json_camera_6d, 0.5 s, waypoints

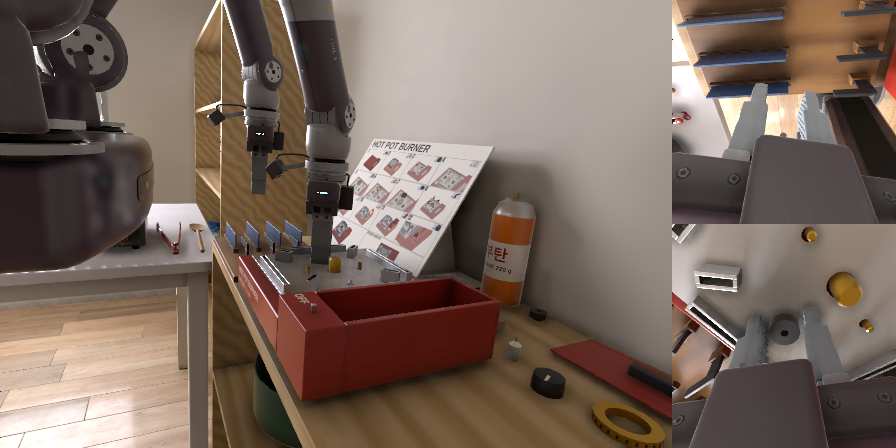R -25 48 652, -7 97 22, -6 22 -97, 34. L -159 -76 805, -8 97 22, 16 23 -96, 30. Base. Camera 262, 7 -97 -22
{"right": {"position": [-0.025, 0.048, 0.652], "rotation": [0.995, 0.086, -0.047, -0.065, 0.217, -0.974], "gripper": 0.034}, "left": {"position": [-0.159, -0.076, 0.805], "rotation": [0.983, 0.041, 0.177, 0.164, 0.226, -0.960], "gripper": 0.030}, "base": [0.000, 0.000, 0.000]}

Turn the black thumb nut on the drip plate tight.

{"right": {"position": [-0.026, 0.047, 0.652], "rotation": [0.477, -0.162, 0.864, 0.876, 0.169, -0.452], "gripper": 0.034}, "left": {"position": [-0.159, -0.076, 0.805], "rotation": [0.983, 0.041, 0.177, 0.164, 0.228, -0.960], "gripper": 0.030}, "base": [0.000, 0.000, 0.000]}
